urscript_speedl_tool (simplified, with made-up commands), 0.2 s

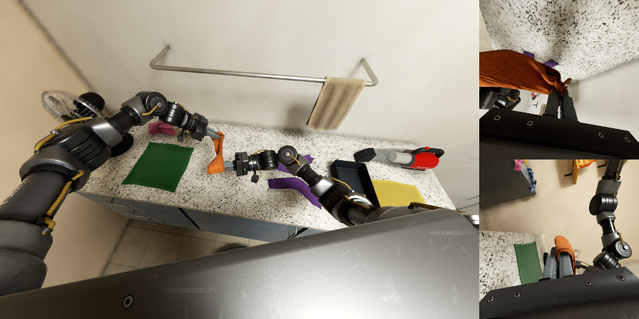R -87 540 335, -98 -1 -17, 1 -100 -1, 4. L -104 532 505, 70 70 15, -21 -1 98, 6. Base. Head -10 55. Camera 1039, 0 82 57, 100 0 0

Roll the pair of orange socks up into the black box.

right: speedl(in_tool([0.022, 0.041, -0.004, -0.18, -0.03, -0.49]), a=5)
right: rq_move(253)
left: speedl(in_tool([0.076, -0.052, 0.050, 0.27, 0.04, 0.20]), a=5)
left: rq_move(247)
set_base([0.000, 0.000, 0.00])
set_head([0.00, 0.00])
